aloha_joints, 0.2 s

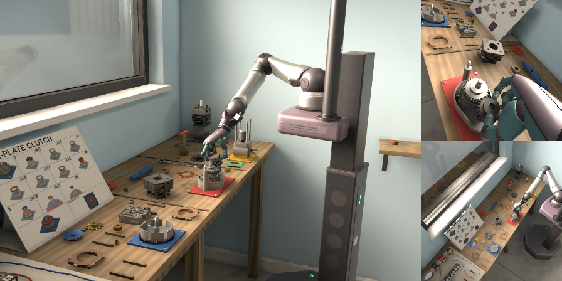R joints 28 83 62 123 51 -33 -110, 350 270 92, -21 12 -97, 62 78 -4, 16, tips 17 25 107, 19 68 109, 7 45 63, -10 43 56, -22 42 51. Torso joints 814. Base. Camera -559 1616 618, 55 -79 -26, -82 -57 1
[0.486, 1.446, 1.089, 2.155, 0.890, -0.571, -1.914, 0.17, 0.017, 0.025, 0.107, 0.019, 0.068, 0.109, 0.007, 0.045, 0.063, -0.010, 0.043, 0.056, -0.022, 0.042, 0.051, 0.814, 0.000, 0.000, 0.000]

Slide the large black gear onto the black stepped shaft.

[0.491, 1.484, 1.082, 2.145, 0.864, -0.583, -1.925, 0.02, 0.020, 0.047, 0.096, 0.021, 0.047, 0.097, 0.007, 0.045, 0.063, -0.010, 0.043, 0.056, -0.021, 0.042, 0.051, 0.814, 0.000, 0.000, 0.000]
